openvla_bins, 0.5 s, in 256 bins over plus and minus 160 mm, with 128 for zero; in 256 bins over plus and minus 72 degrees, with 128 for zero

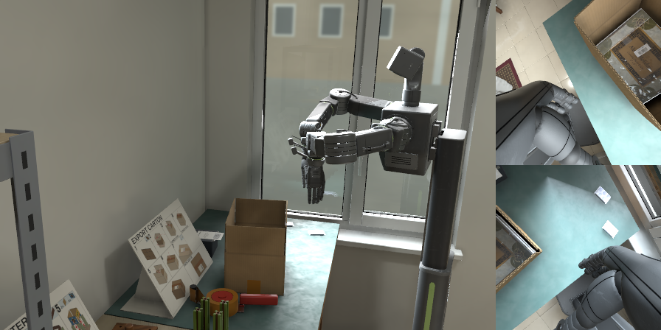R 232 63 1907, 0 91 -42, 1 42 91, 81, tips 13 -11 103, 18 89 104, 3 90 106, -10 91 102, -24 88 86. L 233 94 1804, 1 57 82, 0 -82 57, 81, tips 13 10 103, 18 -89 104, 3 -90 105, -10 -90 102, -23 -88 86. Base. Camera 1714, 2 -96 -26

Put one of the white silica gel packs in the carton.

128 143 132 128 128 128 255 128 128 128 128 128 128 128 128 128 128 128 128 128 128 128 127 143 132 128 128 128 255 128 128 128 128 128 128 128 128 128 128 128 128 128 128 128 128 128 128
